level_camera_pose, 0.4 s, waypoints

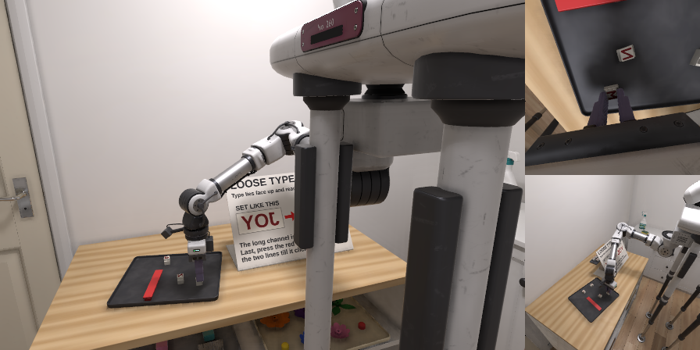R -196 516 863, 0 100 1, -16 -1 99, 18. Base. Camera 1358, -1 25 97, 100 3 0
R451629466500600501484499599018 B500500500

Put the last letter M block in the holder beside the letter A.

R448620483500600501480499598000
